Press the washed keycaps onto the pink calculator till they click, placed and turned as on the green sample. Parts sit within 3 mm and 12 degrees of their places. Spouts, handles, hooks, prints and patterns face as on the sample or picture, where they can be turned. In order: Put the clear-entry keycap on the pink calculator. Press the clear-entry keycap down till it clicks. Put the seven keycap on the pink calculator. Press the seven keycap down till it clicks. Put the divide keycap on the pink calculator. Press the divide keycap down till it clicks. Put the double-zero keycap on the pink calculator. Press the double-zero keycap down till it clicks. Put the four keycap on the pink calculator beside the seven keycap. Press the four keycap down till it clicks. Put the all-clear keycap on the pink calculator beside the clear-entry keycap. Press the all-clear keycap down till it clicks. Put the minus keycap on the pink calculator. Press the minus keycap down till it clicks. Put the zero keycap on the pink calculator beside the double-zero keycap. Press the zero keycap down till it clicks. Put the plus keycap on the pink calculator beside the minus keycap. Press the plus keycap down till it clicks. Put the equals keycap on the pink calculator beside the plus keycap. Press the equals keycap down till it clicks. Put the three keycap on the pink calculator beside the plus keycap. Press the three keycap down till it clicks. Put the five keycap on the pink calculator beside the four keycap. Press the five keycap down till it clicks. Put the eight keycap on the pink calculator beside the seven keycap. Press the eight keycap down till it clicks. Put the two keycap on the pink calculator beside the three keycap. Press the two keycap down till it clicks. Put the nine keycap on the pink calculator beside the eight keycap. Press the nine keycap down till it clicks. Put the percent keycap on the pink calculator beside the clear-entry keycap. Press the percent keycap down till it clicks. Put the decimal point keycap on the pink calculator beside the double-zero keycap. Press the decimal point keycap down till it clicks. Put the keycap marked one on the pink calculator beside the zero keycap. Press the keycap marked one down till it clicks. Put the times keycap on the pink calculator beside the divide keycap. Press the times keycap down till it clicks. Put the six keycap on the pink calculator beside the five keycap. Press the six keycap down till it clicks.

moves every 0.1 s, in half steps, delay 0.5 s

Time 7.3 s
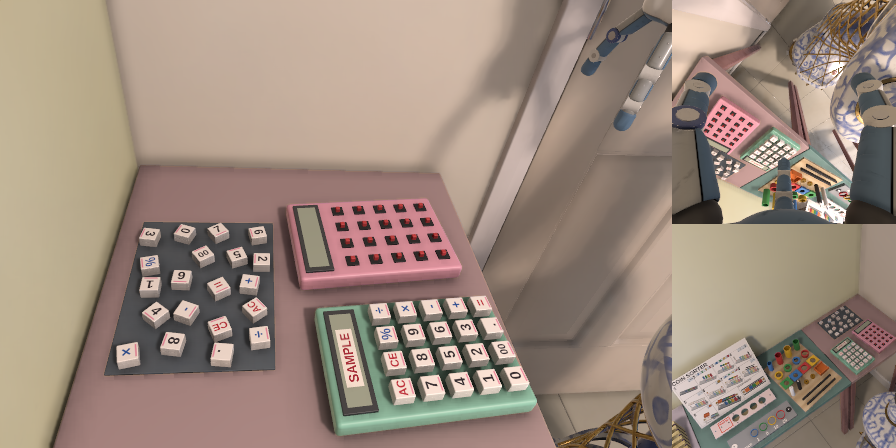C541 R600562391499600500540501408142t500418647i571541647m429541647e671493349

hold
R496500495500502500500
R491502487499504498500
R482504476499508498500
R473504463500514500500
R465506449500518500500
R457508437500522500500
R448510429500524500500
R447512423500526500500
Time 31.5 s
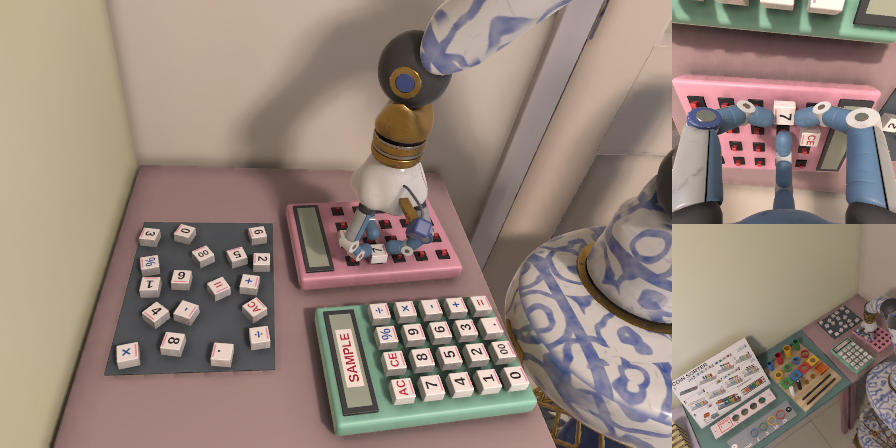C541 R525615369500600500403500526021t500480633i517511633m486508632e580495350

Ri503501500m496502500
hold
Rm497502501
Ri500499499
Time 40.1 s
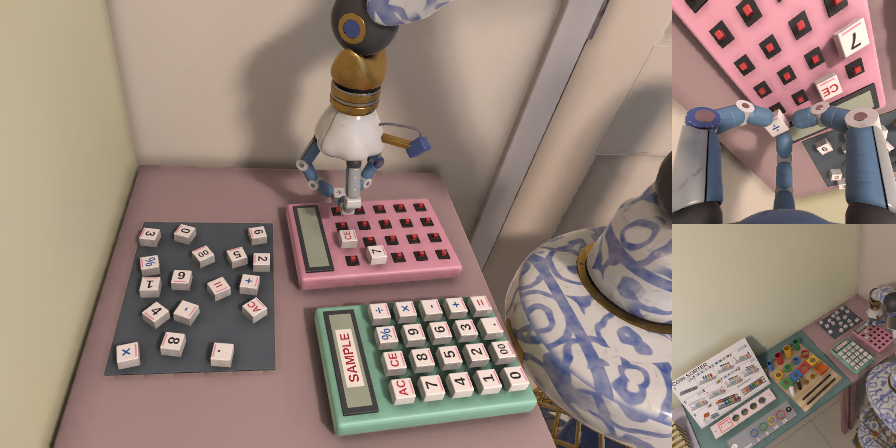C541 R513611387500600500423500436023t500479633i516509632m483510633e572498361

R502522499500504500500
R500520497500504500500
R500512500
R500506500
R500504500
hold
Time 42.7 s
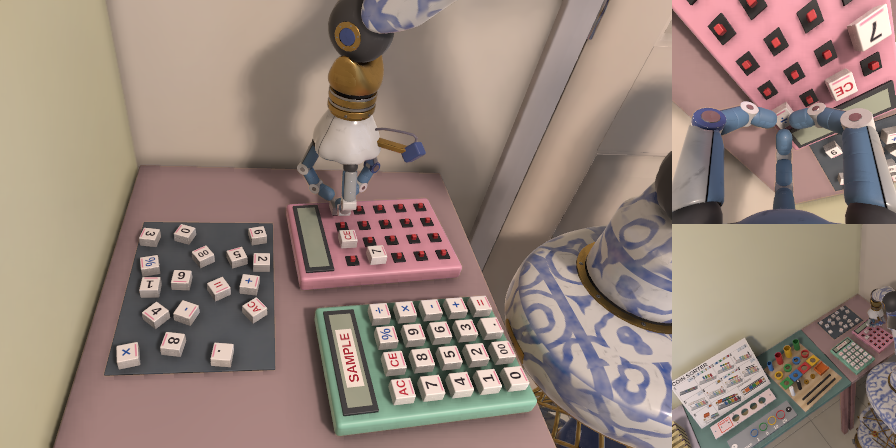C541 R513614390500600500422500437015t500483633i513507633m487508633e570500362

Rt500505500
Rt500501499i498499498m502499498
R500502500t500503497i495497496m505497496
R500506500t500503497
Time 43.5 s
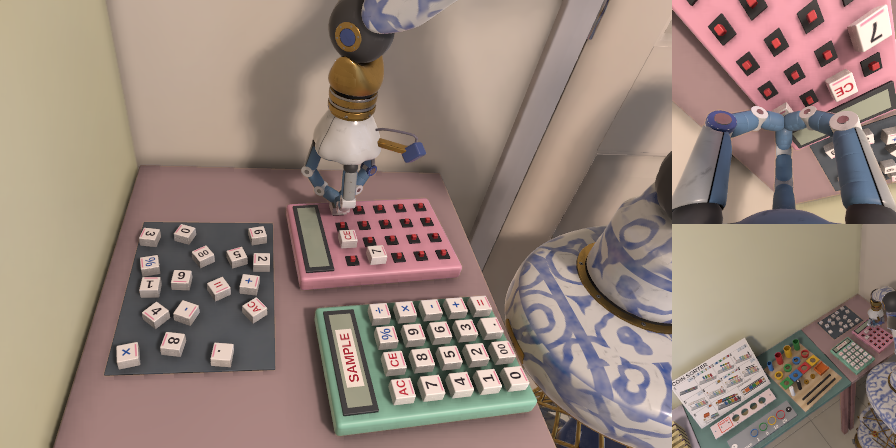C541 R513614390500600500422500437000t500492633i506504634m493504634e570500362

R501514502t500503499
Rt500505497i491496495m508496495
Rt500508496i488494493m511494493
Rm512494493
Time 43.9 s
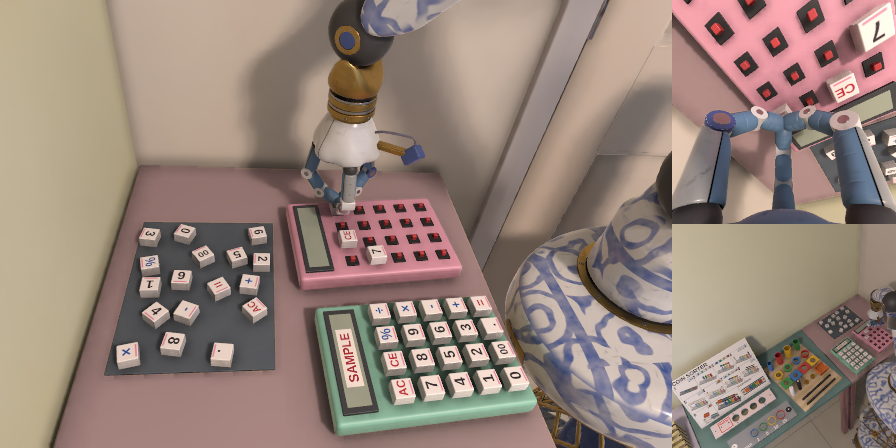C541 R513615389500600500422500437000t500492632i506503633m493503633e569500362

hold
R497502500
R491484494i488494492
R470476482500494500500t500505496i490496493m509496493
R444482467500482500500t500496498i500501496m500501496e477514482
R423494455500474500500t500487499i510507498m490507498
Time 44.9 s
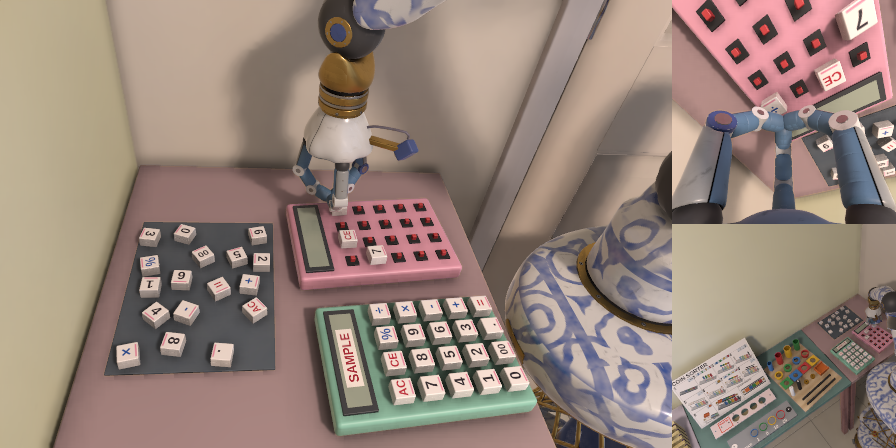C541 R508612387500600500424500435000t500493633i506502634m493503634e569500361

R418504451500472503500
R430512457498474501500
R446526470498474501500
R467532482500476503500
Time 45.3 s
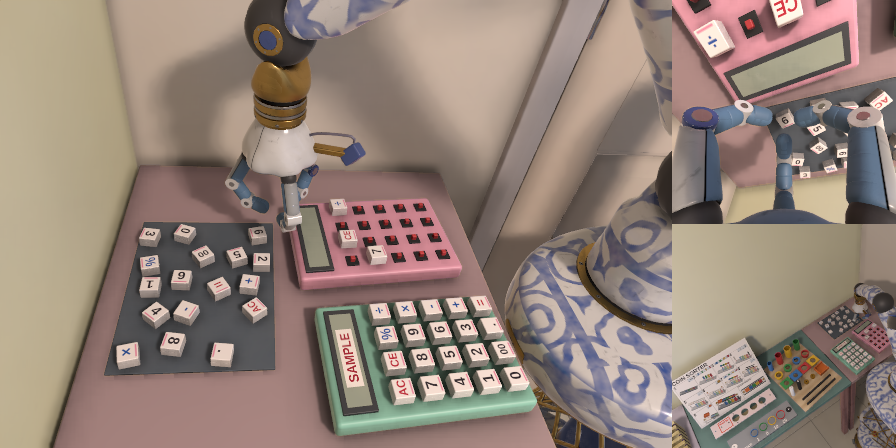C541 R490611375501600500439501421028t500477633i519510632m481511632e559507357

R486528491500484503500
R496518498500492503500
R498508501
hold
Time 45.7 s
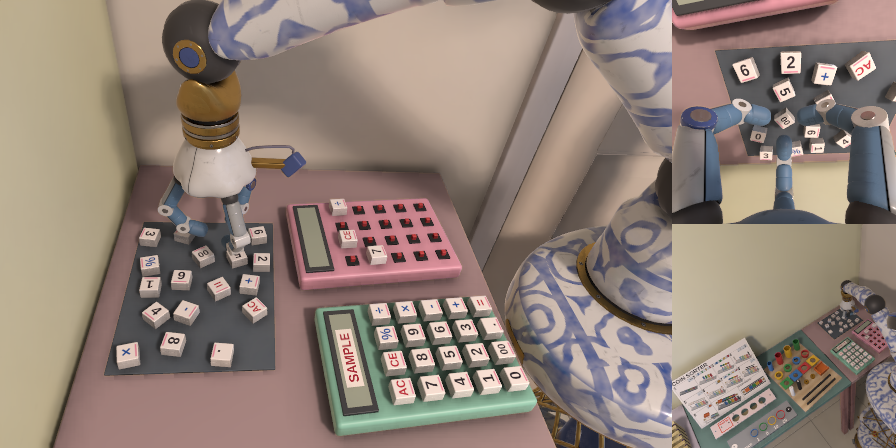C541 R473614365501600500457500410031t500476632i520511632m480512632e548518355

R500500500500500500500
hold
hold
R501506502
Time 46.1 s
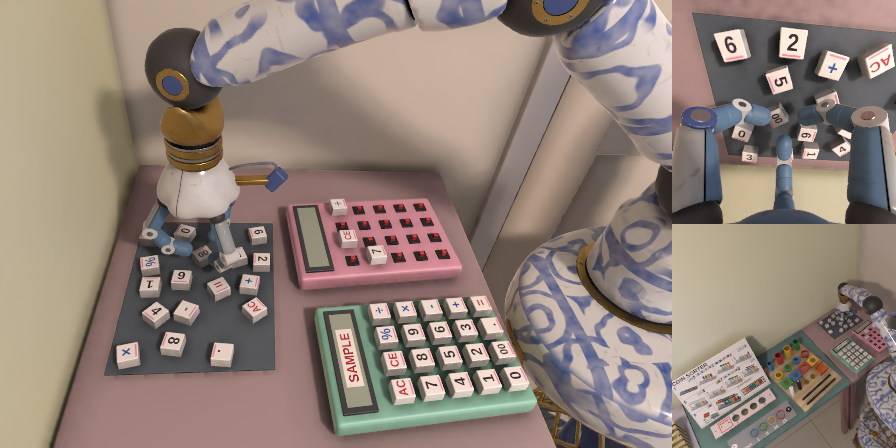C541 R470619363500600500467500406031t500476632i520511632m480512632e545523355

R501510502
R500512500
R500512500
R500508500
R500504500
hold
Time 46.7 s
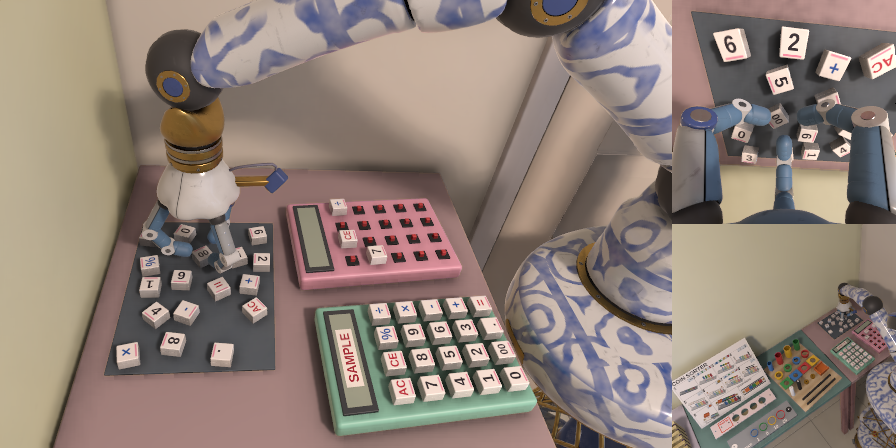C541 R470619364500600500467500406031t500476632i520511632m480512632e544524356

Rt500506500i496498500m504498500
hold
Rt500505500i496498500m504498500
Rt500499500i496498500m500499500
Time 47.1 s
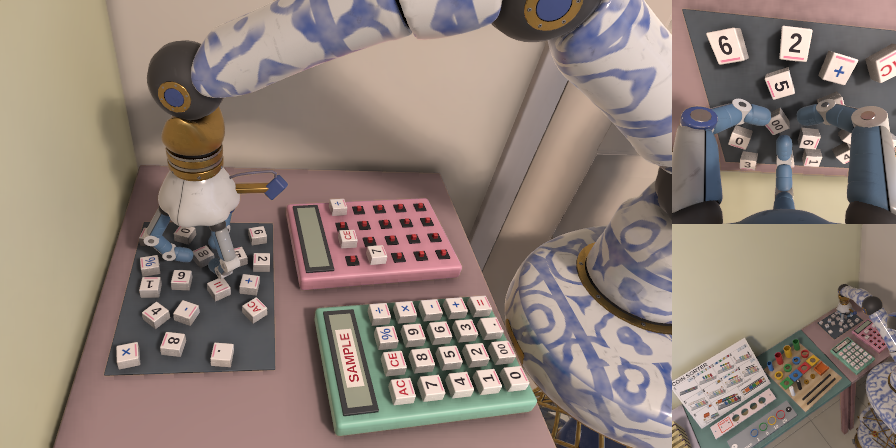C541 R470622364500600500467500406031t500476632i520511632m480512632e544525356

Rt500500499i499499499m502498498
hold
Rt500502499i499500499m503498499
hold
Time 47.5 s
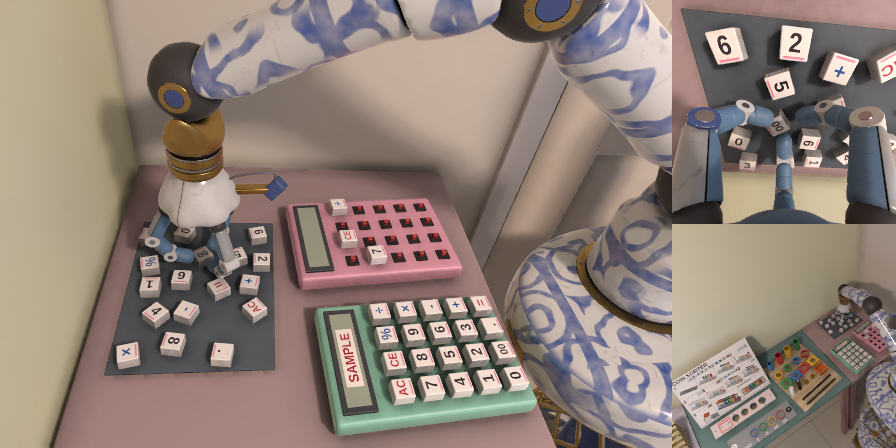C541 R470622364500600500467500406025t500480633i518510632m482511633e544525356

hold
R501496502
R501488502
R502470499
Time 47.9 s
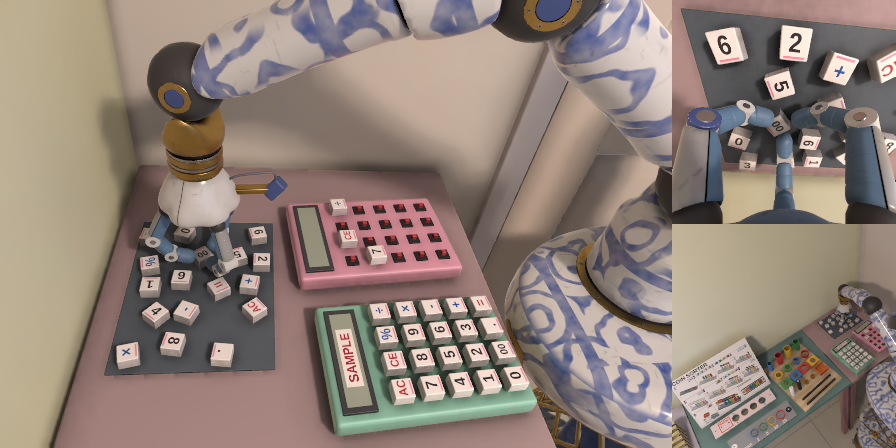C541 R470622364500600500467500406023t500480633i515509632m483511632e544525356

R506454501500502500500
R529446506500520500500e529460489
R557450511500542500500
R582468515500562500500
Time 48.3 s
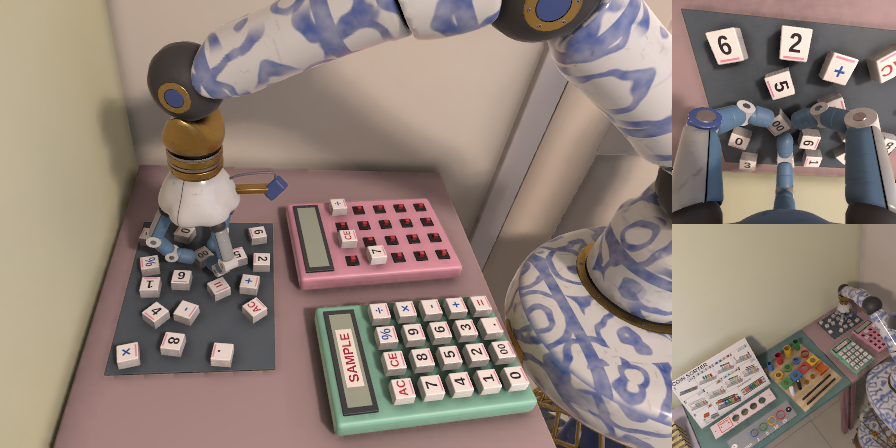C541 R470622364500600500467500406022t500480633i515509631m483511633e544525356

R601488521500580497500
R610498522500588497500m501497498
R610500519502588499500
R611500521502588499500
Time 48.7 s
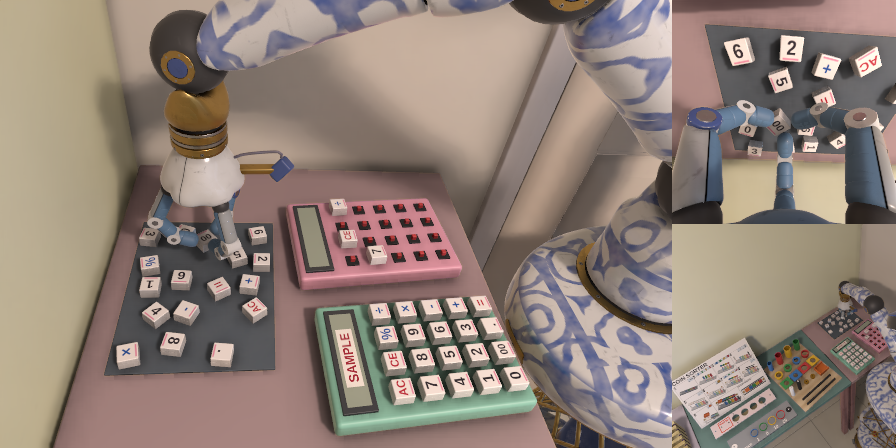C541 R473613364500600500461500408022t500480633i515509631m483511633e548519355

R610500522500588497500
R610500522499588498500
R610500522500588497500
R607500521500588497500
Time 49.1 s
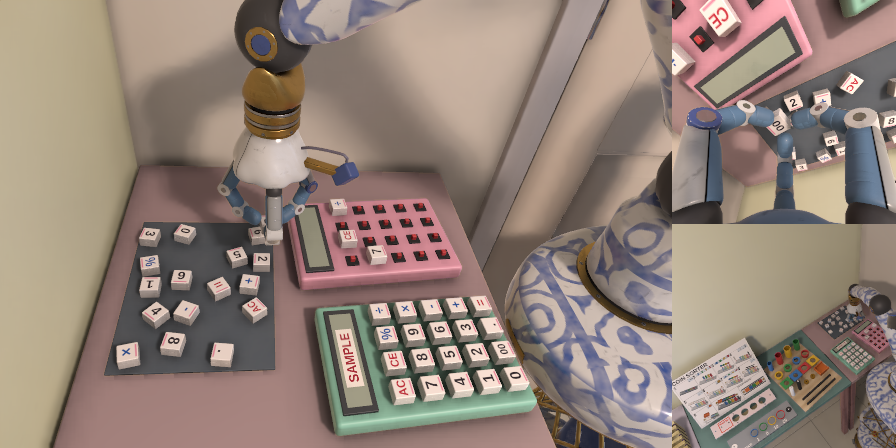C541 R493609368499600500418499442022t500480633i515509631m483511633e562505352

R601500521500586497500
R588502516500574497500
R570504511500560497500
R546508509502540499500
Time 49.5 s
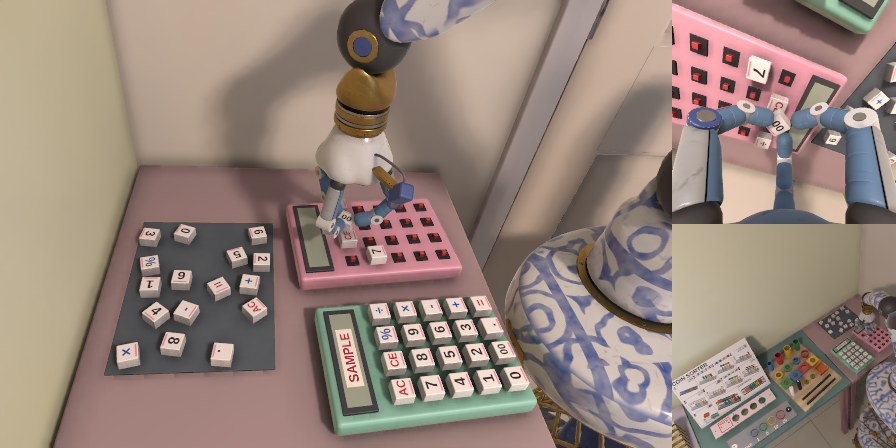C541 R517609373499600500400499505022t500480633i515509631m483511632e578496352

R527510507502522499500
R514506502
hold
hold
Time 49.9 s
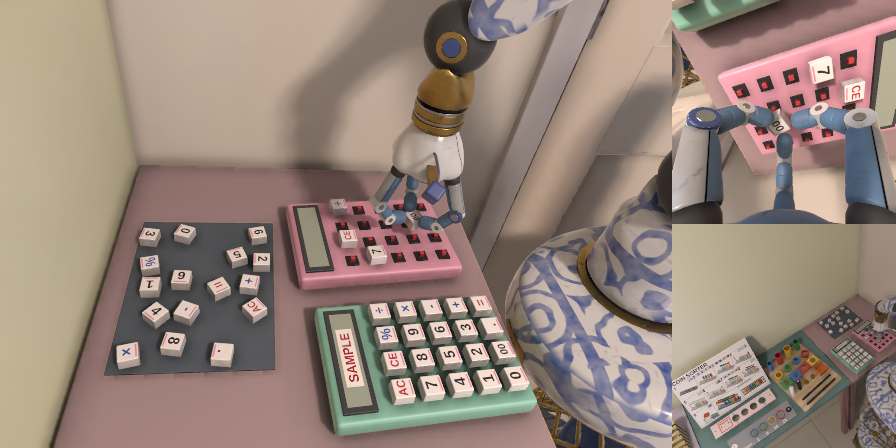C541 R539609378499600499422500562022t500480633i515509631m483511632e593490356

hold
R498510501500502500500
R498518501500506500500
R500518500
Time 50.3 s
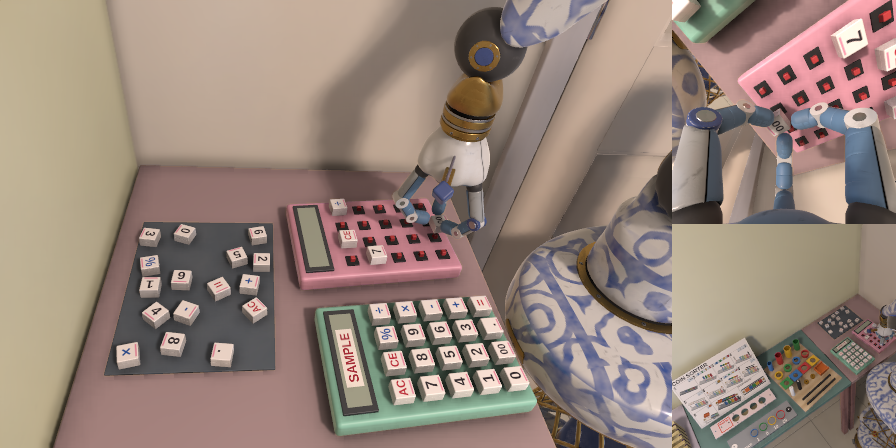C541 R546611379500600500436500577022t500480633i515509631m483511632e598489359

R500512500
R501506502
R500504500
hold
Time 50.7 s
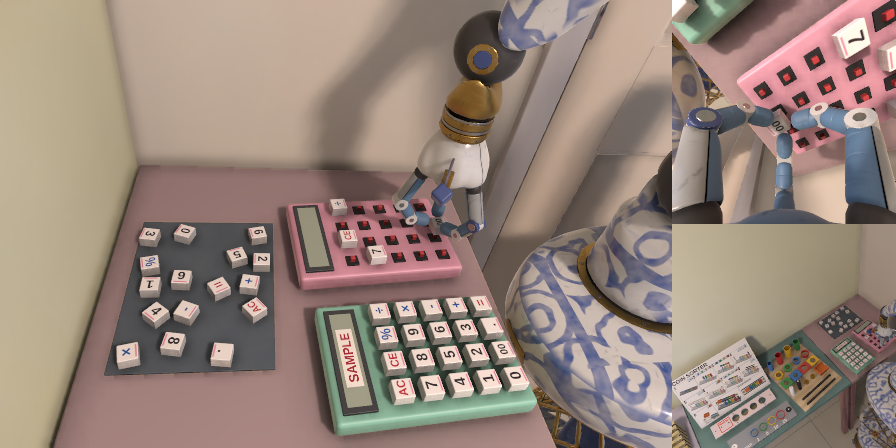C541 R546612379500600500437500578022t500480633i515509631m483511632e597489358

hold
hold
Rt500501499m501498500
Rt500499500m501500500
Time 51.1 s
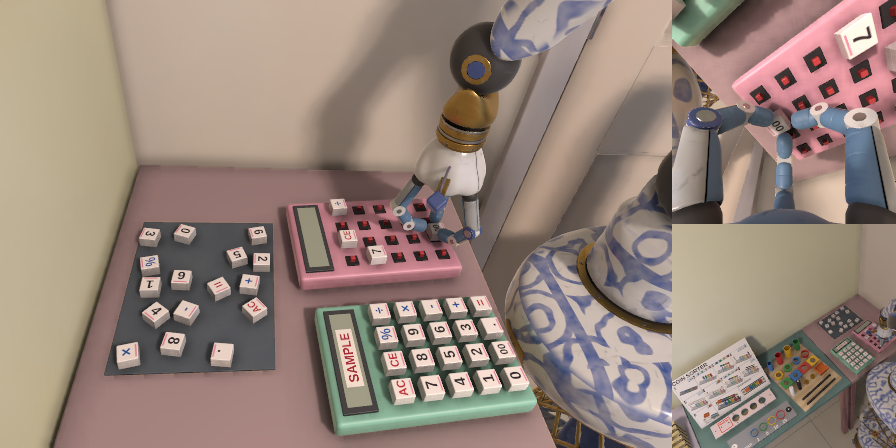C541 R546615379500600500438500578022t500480633i515509631m483511632e593490357

Ri501501500m499501500
Rt500498500i502501500m498501500
Rt500498500i503502500m498501500
Ri503502501m499500500
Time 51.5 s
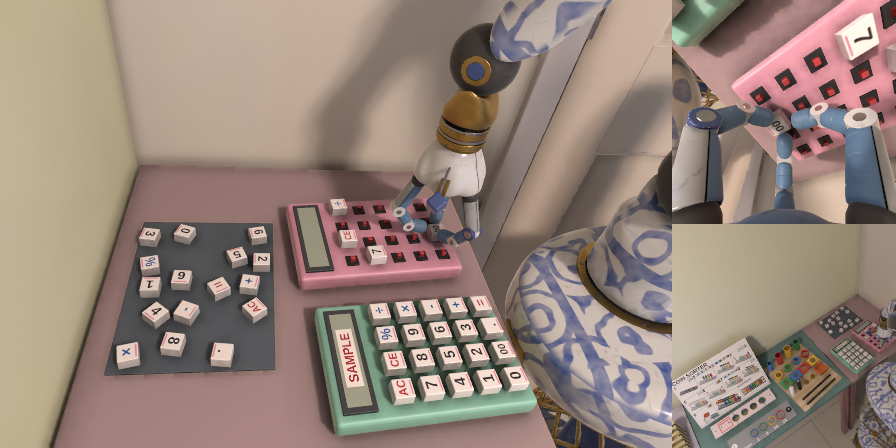C541 R546615379500600500438500578022t500480633i515509631m483511632e593490356

R500496500i503501501
R500492500
R506492501t500506500i497498501m504497500
R512496503i494496501
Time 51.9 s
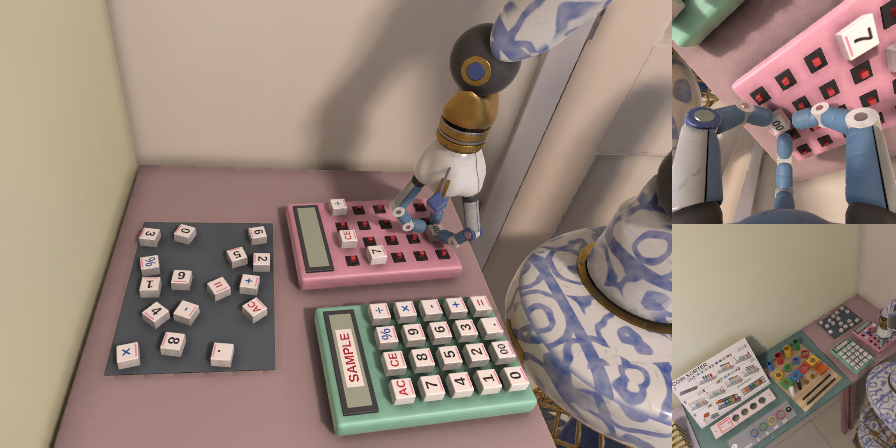C541 R546615379500600500438500578025t500479633i516509631m482511633e593490356

R512500503i496498500m504497500
Rt500504500i495497500m505497500
Rt500504500i496498500m505497500
R500500500t500504500i496497500m505497500
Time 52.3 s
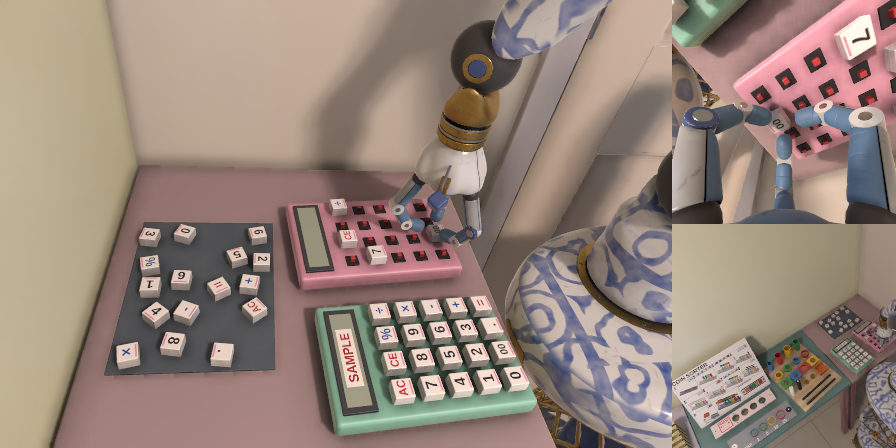C541 R546614379500600500438500578028t500478633i518511632m481511633e594490357

Rt500504500i495497500m505497500
Rt500505500i495497500m505497500
Rt500505500i495498500m505497500
Rt500505500i495497500m505497500
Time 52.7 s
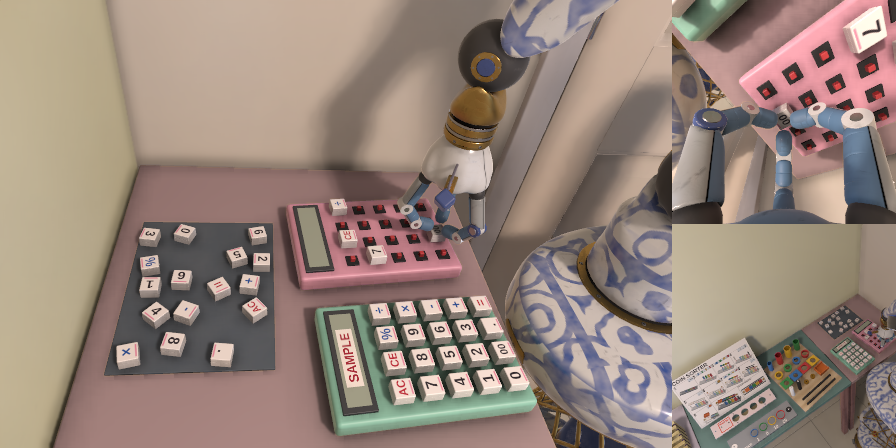C541 R548614380500600500438500578014t500485633i513507633m487508633e596489358

Ri498499499m502499499
Rt500503498i495497497m505498497
R500502500t500504497i495497496m505497496
R500506500
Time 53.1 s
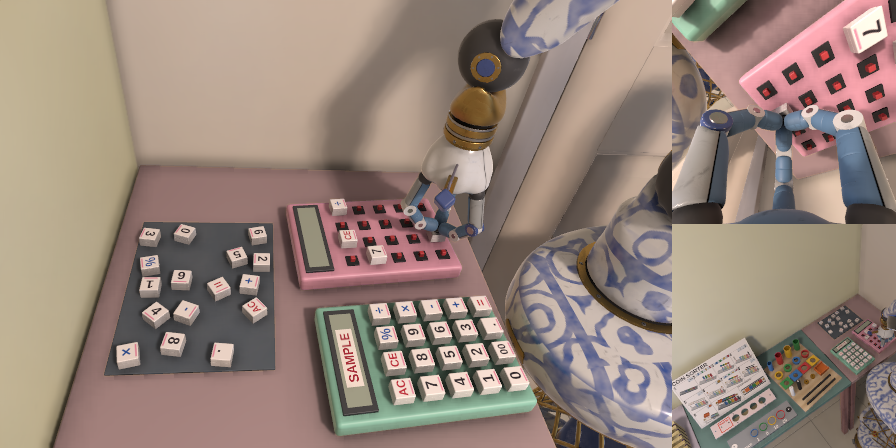C541 R548614380500600500438500578002t500490633i508504633m492504633e596489358

R500508500
R501510502t500503498
R500512500
R502514499t500504498i493497496m506497496e483506487
Rt500506497i490495494m510495494
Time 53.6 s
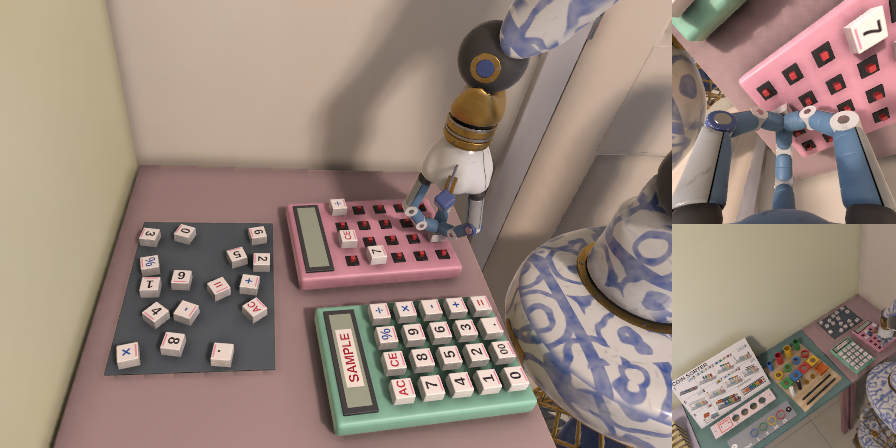C541 R548614380500600500438500578000t500492633i507503634m493504634e596489358

Rt500507496i488495493m511494493
hold
Rt500507496
R500508497
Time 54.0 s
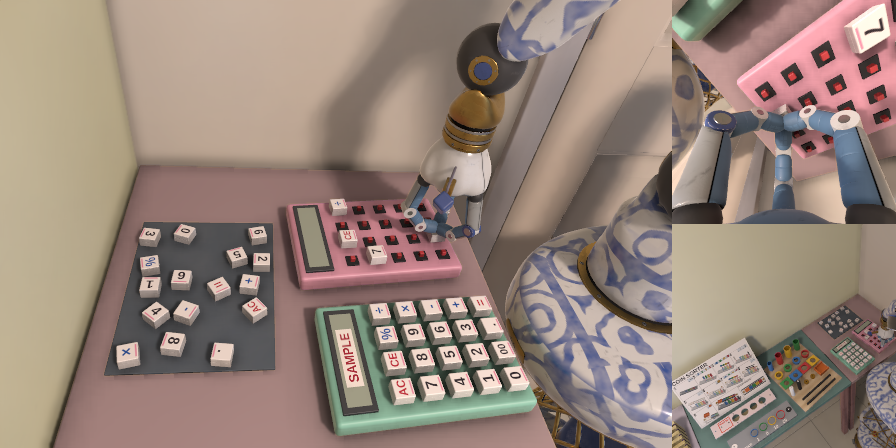C541 R548615380500600500438500578000t500493632i507503633m493503633e594489357

R495494496
R481478491i489495493
R453478480500504500500t500501497i495498495m505498495
R429488470500506500500t500491501i506504498m494504498
R411498463500506500500t500484500i513509499m487508499
R407500464500506500500t500485502i513509500m486508500
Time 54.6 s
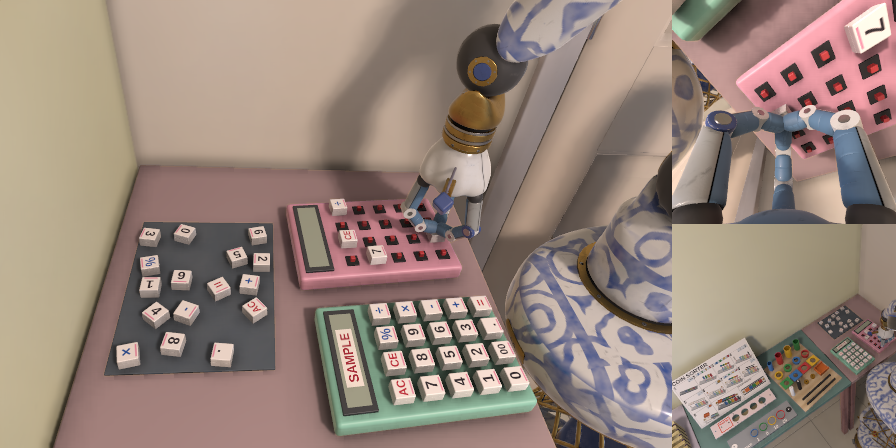C541 R548615380500600500438500578000t500493632i507503632m493503632e594490356

R406500462500506500500t500491500i510506501m490506501
R407500461498506501500
R407500461500506503500
R407498464500506503500
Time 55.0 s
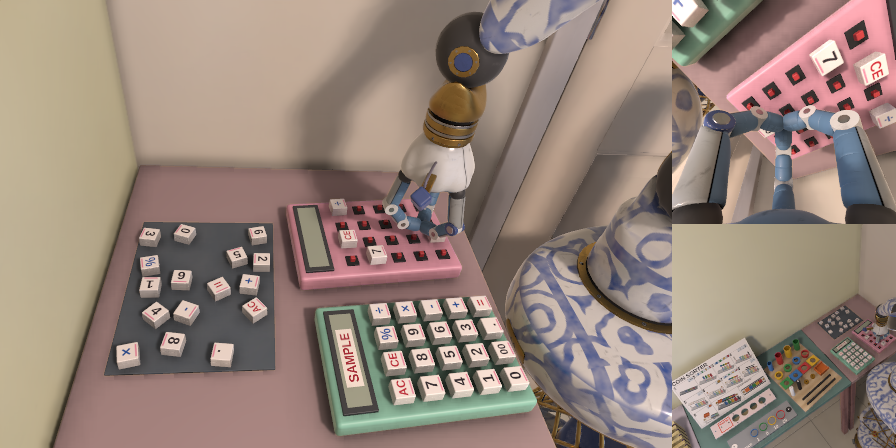C541 R538612376500600500440500580000t500491632i507503632m493504632e591491353

R406498462500506503500
R406500462500506503500
R407500464500508503500e444552474
R407500464498508501500
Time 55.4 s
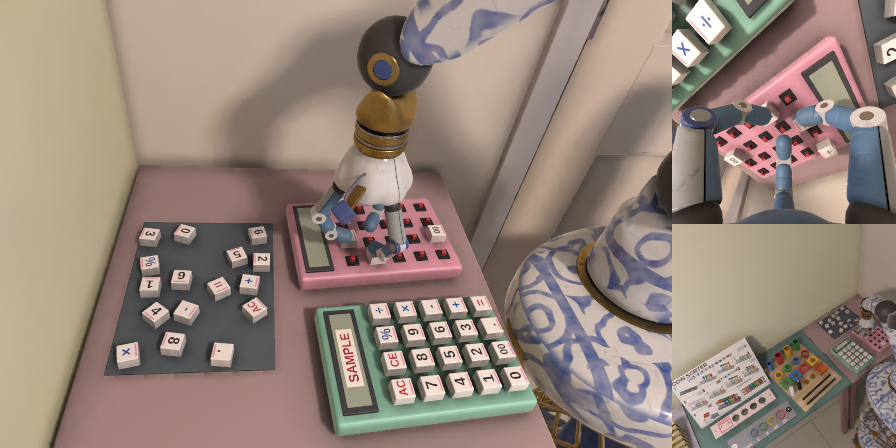C541 R518612367501600500443500582030t500477633i520511632m480511632e576498344

R406500462500506503500
R406500462500506503500
R410502464500506503500
R415506468501506502500
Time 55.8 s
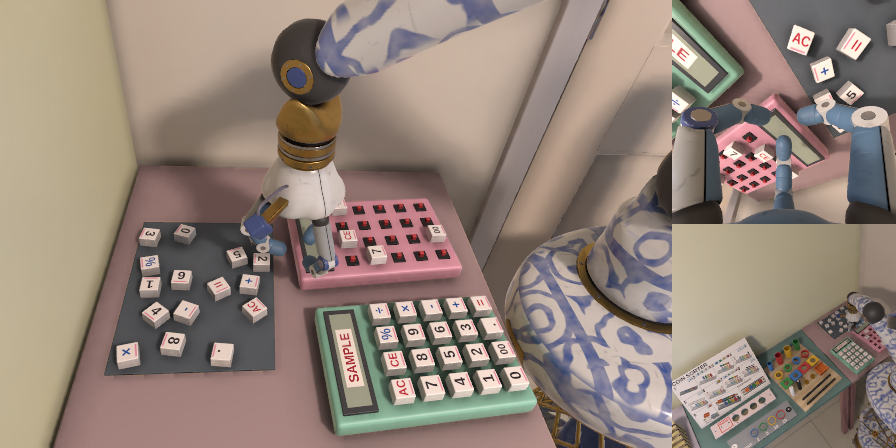C541 R498612358501600500447500585031t500476633i521512632m479512632e564507338

R431518473500506503500
R452530481500506503500
R473528490
R489524498498504501500
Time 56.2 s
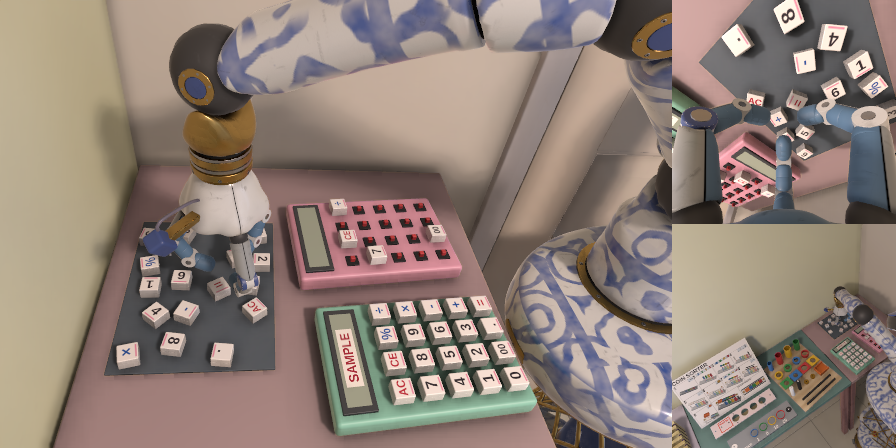C541 R478612349501600500452500588031t500476633i521512632m479512632e552520335

R497512502
R498504501
hold
hold
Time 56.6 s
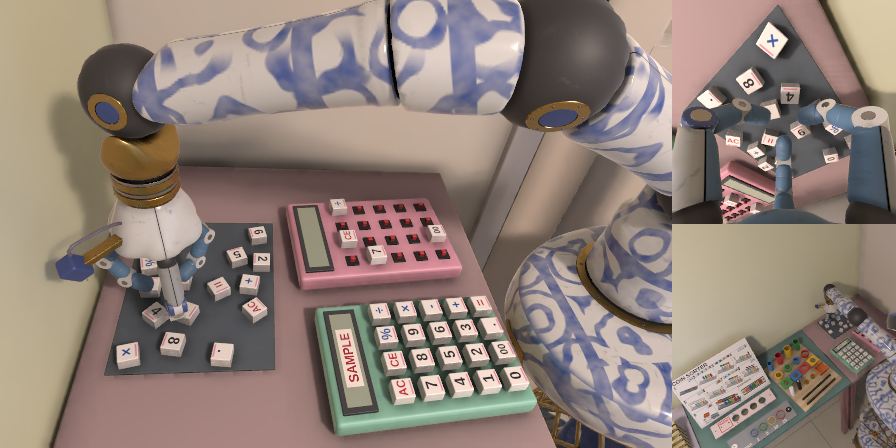C541 R463616343501600500456500590031t500476633i521512632m479512632e542535336

R501504502
R500510500
R500514500
R500512500
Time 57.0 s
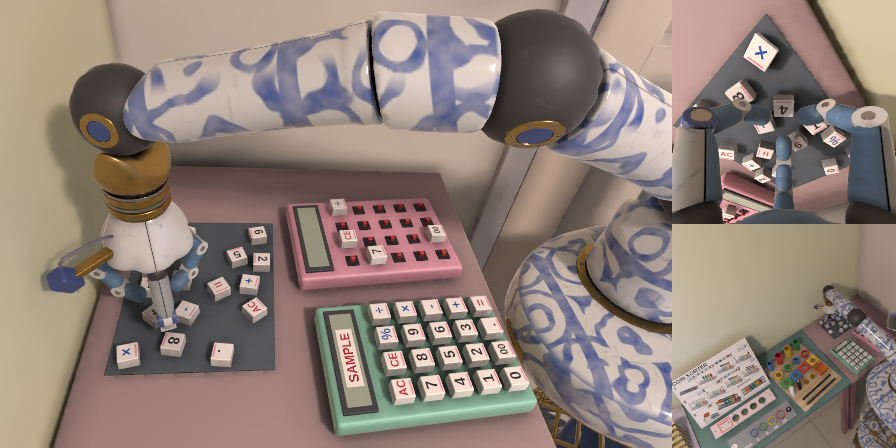C541 R461619342500600500458500591031t500476633i521512632m479512632e540538336

R500508500
hold
hold
Rt500504500i498499500m502499500
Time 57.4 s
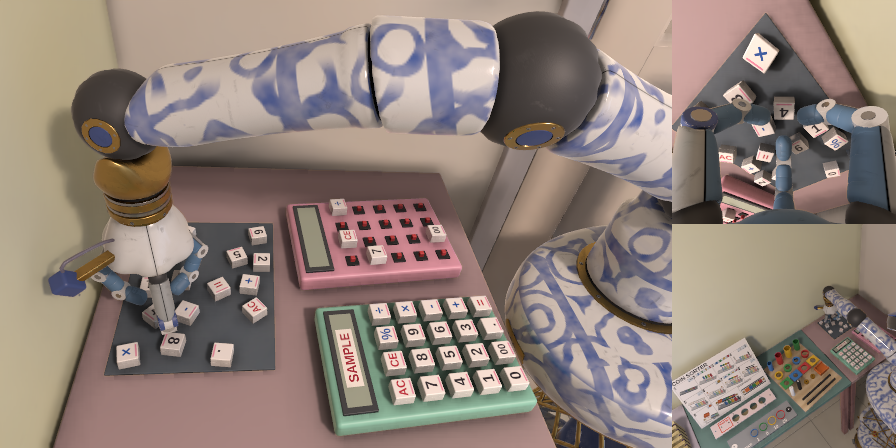C541 R461621342500600500458501591031t500476633i521512632m479512632e540538336

Rt500506500i496498500m504498500
Ri496498500
Rt500504500i496498500m504498500
Rt500499499i499499499m501500500
Rt500500498i497498498m501499499
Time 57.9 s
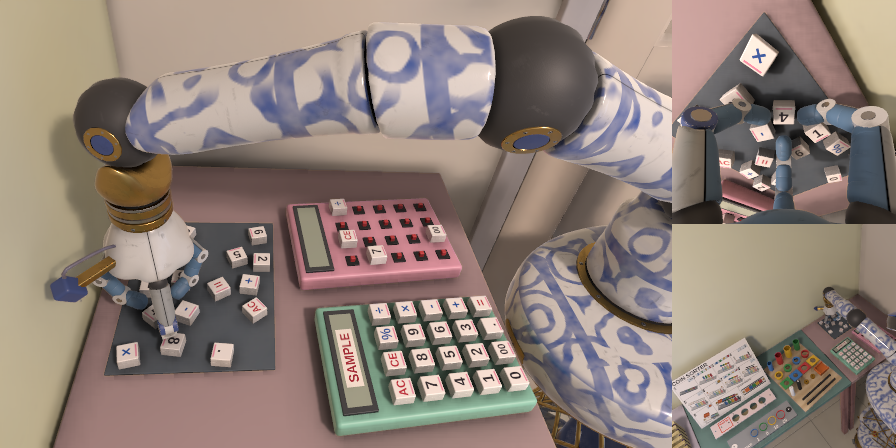C541 R461622342500600500458500591031t500476633i521512632m479512632e540539336

hold
Rt500503499i497498499m502499499
Ri498497499
hold
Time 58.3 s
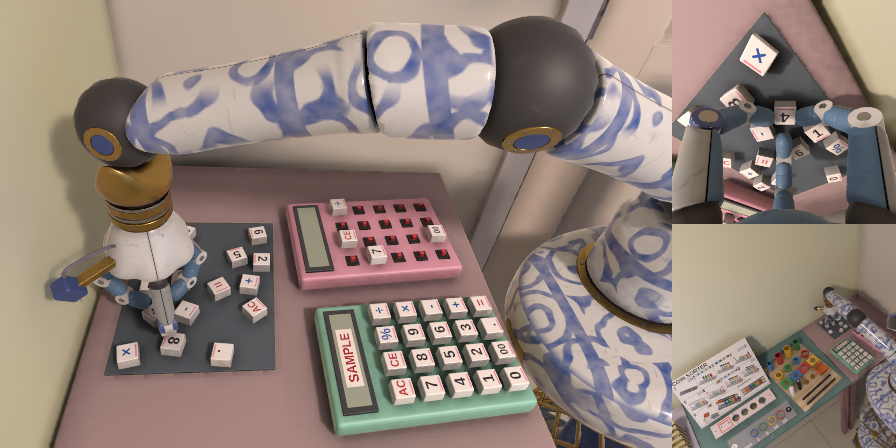C541 R461622342500600500458500591024t500481633i518511633m483510632e540539336

Rt500502499
hold
R500496500
R500490500
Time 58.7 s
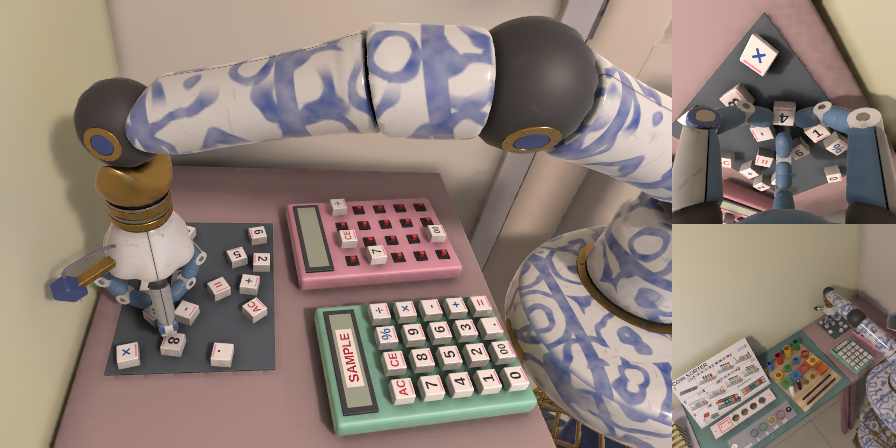C541 R461622342500600500458500591023t500480632i517511632m484509632e540539336

R501474502
R504458502501496502500
R519448506500480500500
R538446512499460498500
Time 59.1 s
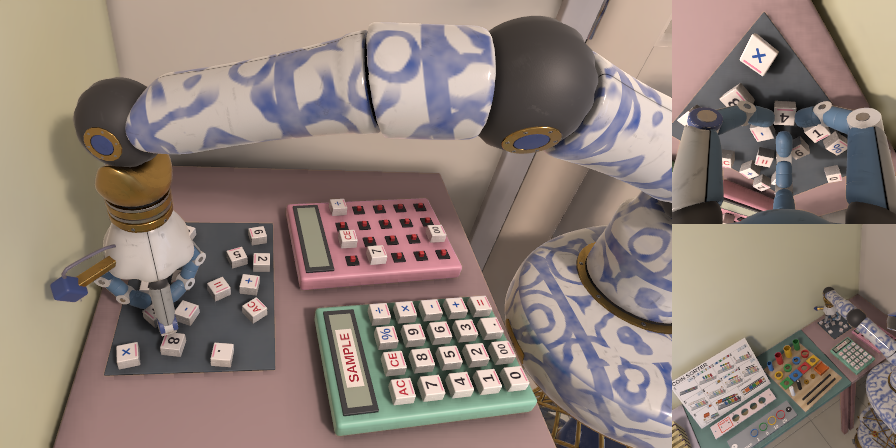C541 R461622342500600500458500591022t500480633i517511633m486509631e540539336

R561462520500438500500
R580484529500420500500e556420502
R589496532500414497500
R591500530500414497500
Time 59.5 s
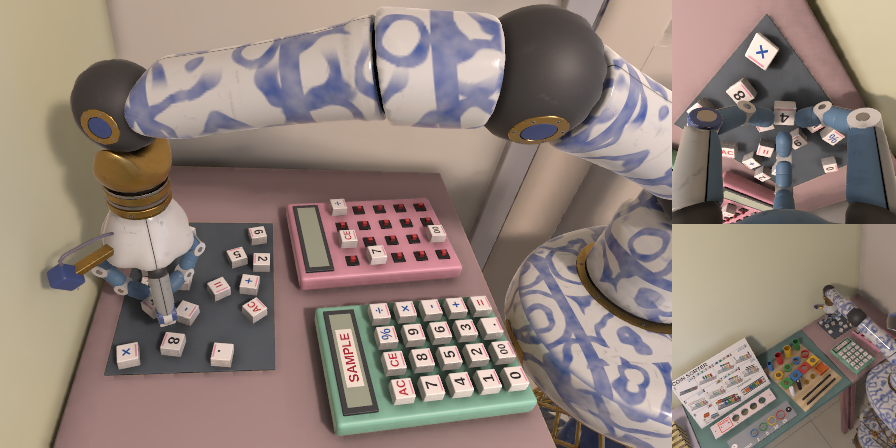C541 R462617343500600500456500590022t500480633i517511633m486509631e541536336

R591500530500414497500
R591500530499414498500
R589500532499412498500
R591500533502412499500
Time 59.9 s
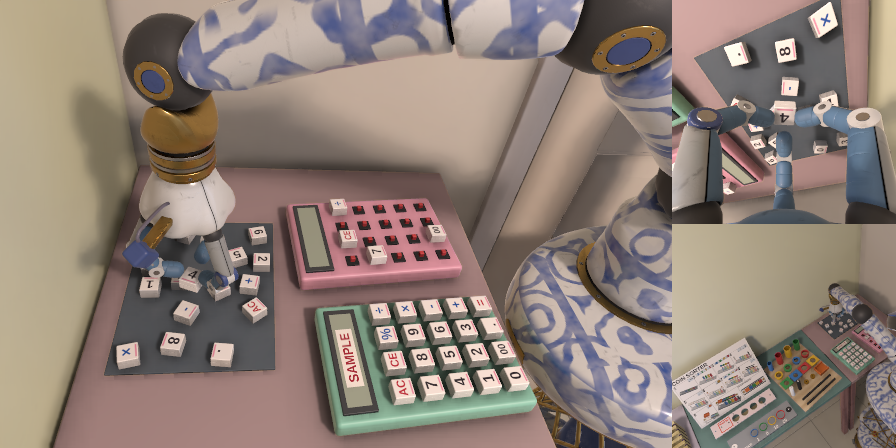C541 R474609347499600500422500563022t500480633i517511633m486509631e551520337

R589500532502414499500
R589498532500414497500
R587500531500414497500
R583500529499416498500
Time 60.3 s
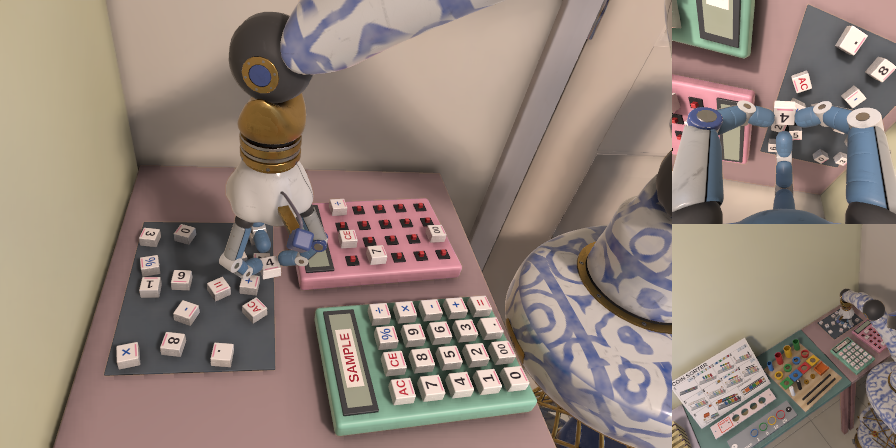C541 R494609354499600499400499502022t500480633i517511633m486509631e564505344

R571502523499426498500
R556504519500442497500
R538508515500462497500
R523508508502480499500
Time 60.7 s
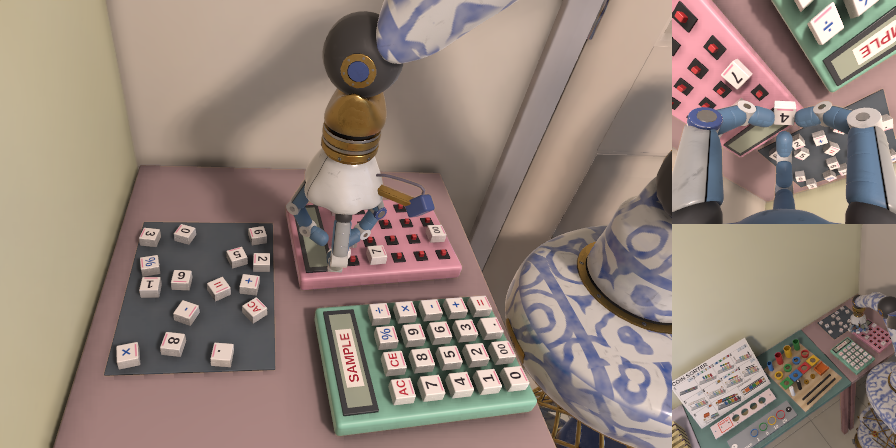C541 R513609361499600500420499440022t500480633i517511633m486509631e577496352

R511506505502492499500
hold
hold
hold
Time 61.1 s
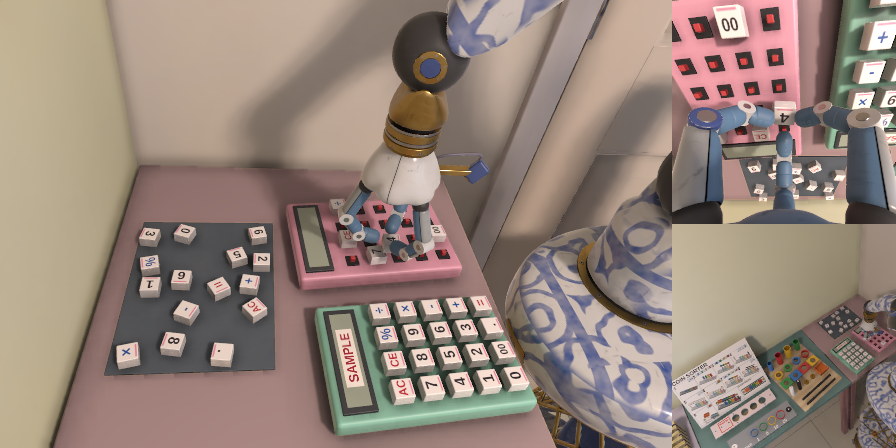C541 R529609366499600500463500407022t500480633i517511633m486509631e588491358

R500510500500498500500
R500520500
R498518501
R500510500
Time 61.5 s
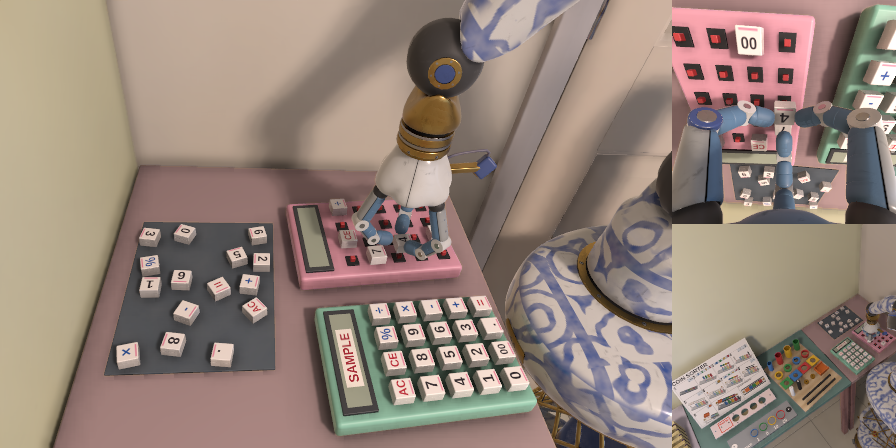C541 R532611368500600500472500404022t500480633i517511633m486509631e589491359

R500506500
R500504500
R500502500
hold
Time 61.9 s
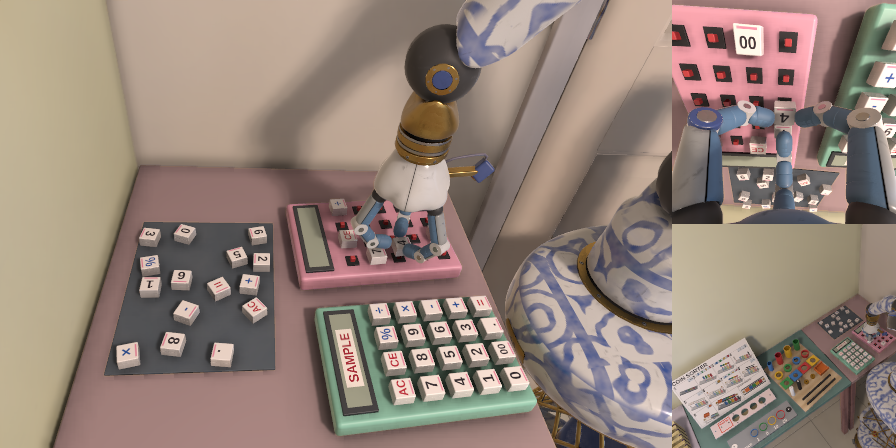C541 R532613368500600500473500404022t500480633i517511633m486509631e587491359

hold
Rt500501500i499498499
R500500500t500499500i499500500
Ri501501500m499501500
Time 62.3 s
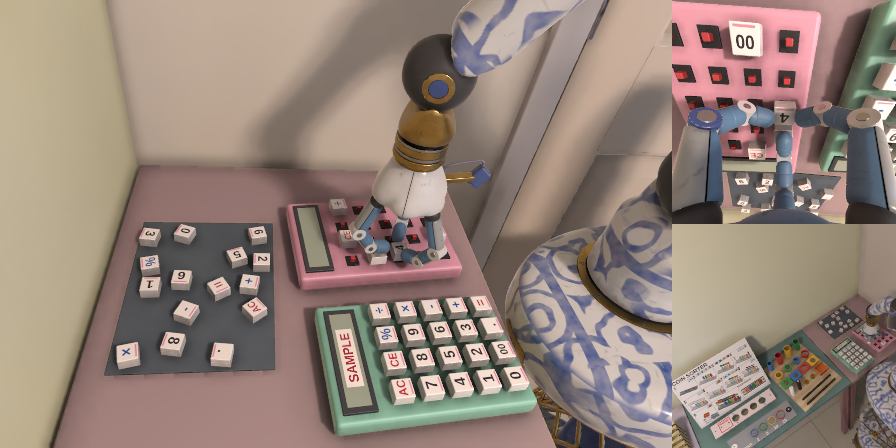C541 R532615368500600500473500404022t500480633i517511633m486509631e586492358

Rt500498500i502501500m498501500
Rt500498500m497502500
Rm497502501
Ri501499500m497501501
hold
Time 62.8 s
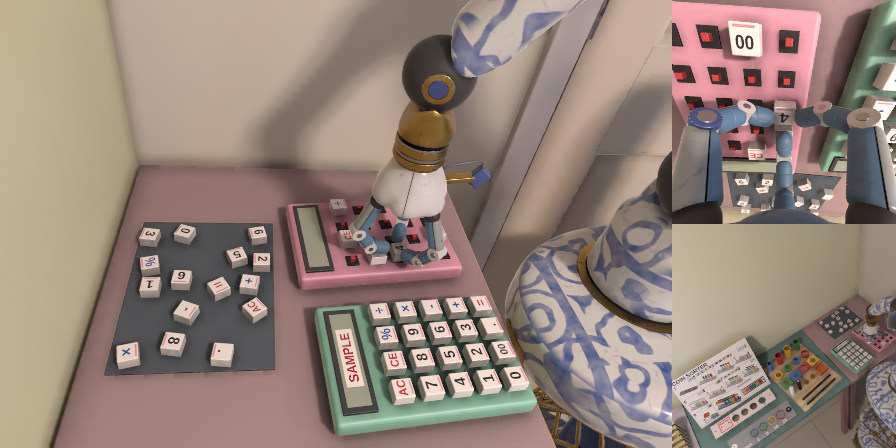C541 R532615368500600500473500404022t500480633i517511633m486509631e586492358

R500496500
R500492500
R506492501t500506500i495497500m504498501
R512496503m508495501
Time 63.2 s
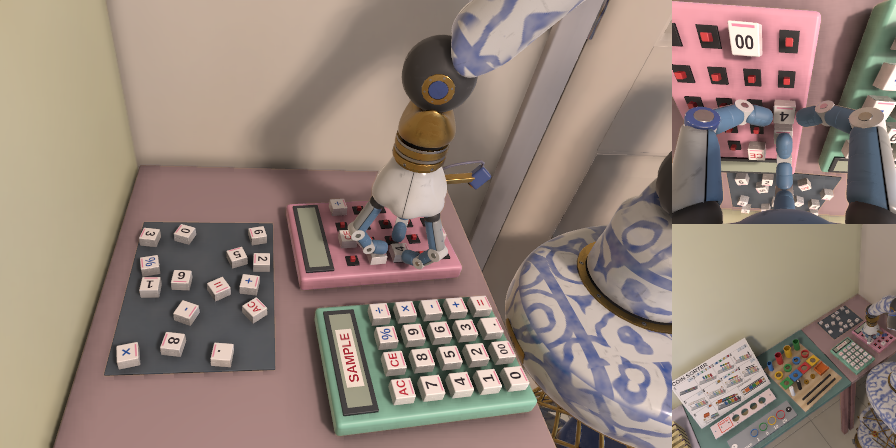C541 R532615368500600500473500404026t500478633i519512633m483510631e586492358

R514500502i495497499m504498500
Rt500504500i495497500m505497500
Rt500504500i495498500
Rt500504500i495498500m505497500
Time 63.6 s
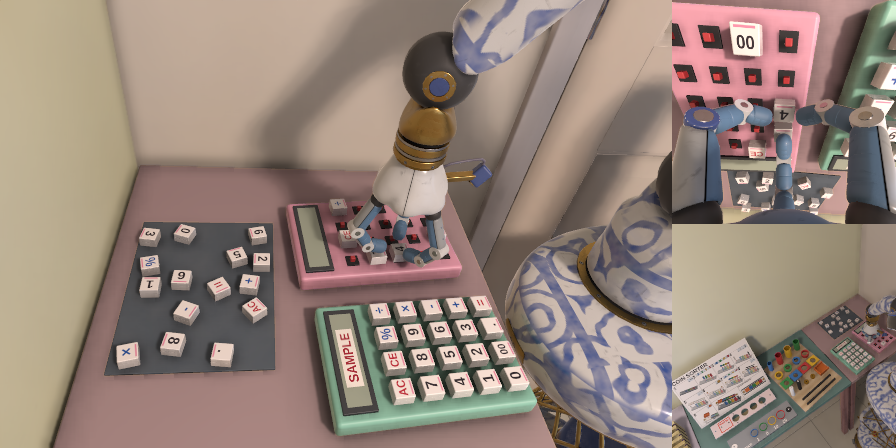C541 R532614368500600500473500404028t500478633i519511633m481511632e586492359

Rt500505500i495497500m505497500
Rt500505500i495497500m505497500
Rt500505500i495497500m505497500
Rt500505499i495497499m504498499
